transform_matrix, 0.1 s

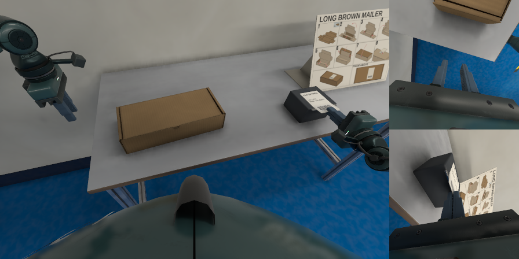R 539 -463 81, 98 9 -15, 15 1 99, 0. L 467 351 147, 0 -2 -100, -94 -33 1, 28. Base. Head 0 50. Camera 106 0 502, 64 0 -77, 0 -100 0
right matrix: -0.088 0.152 0.984 0.539 0.996 0.014 0.087 -0.463 -0.001 0.988 -0.153 0.081; gripper: 0.000
left matrix: 0.329 -0.944 -0.001 0.467 -0.944 -0.329 -0.015 0.351 0.014 0.006 -1.000 0.147; gripper: 0.028
base: 0.000 0.000 0.000
head: -0.001 0.872

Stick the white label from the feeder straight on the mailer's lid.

right matrix: -0.087 0.167 0.982 0.534 0.996 0.013 0.086 -0.463 0.001 0.986 -0.168 0.089
left matrix: 0.329 -0.944 -0.001 0.468 -0.944 -0.329 -0.015 0.350 0.014 0.006 -1.000 0.147
